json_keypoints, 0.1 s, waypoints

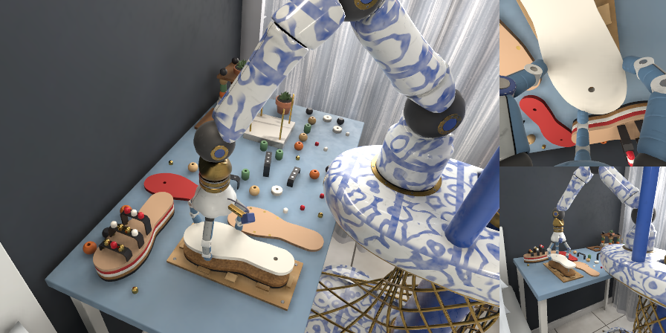R 404 298 856, 1 0 -100, 70 72 1, 97, tips 0 -56 147, 54 29 146, -45 26 147. Base. Camera 145 742 1490, 29 -70 -65, -90 -43 6
{"arm": {"points": [403.6, 297.4, 976.3, 363.5, 255.9, 855.9, 445.1, 339.9, 856.7], "thumb": [0.0, -55.9, 147.1], "index": [54.1, 29.1, 146.1], "middle": [-45.4, 26.3, 146.7]}, "base": [0.0, 0.0, 0.000]}

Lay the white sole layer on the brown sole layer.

{"arm": {"points": [410.0, 295.0, 956.3, 375.7, 258.6, 835.8, 446.2, 332.5, 836.8], "thumb": [1.0, -39.2, 146.0], "index": [21.3, 12.1, 142.3], "middle": [-18.4, 18.3, 142.7]}, "base": [0.4, 0.5, 0.000]}
